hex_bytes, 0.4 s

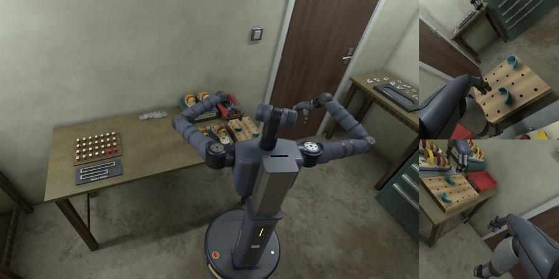R 599 974 1211, 0 100 0, -62 0 78, 82, tips 15 -2 124, 24 95 125, 6 95 125, -10 41 66, -21 39 59. L 203 1058 1271, 0 100 -1, -94 -1 -34, 71, tips 15 -4 125, 23 -90 125, 7 -90 125, -10 -40 66, -21 -38 59. Base. Camera 1143, 3 70 71, 100 -4 0

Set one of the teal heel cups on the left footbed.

80080080080080080026280080080080080080080080080080080080080080080089D67792D8117F980241A800800800800800800800800800800800800800800800800800800
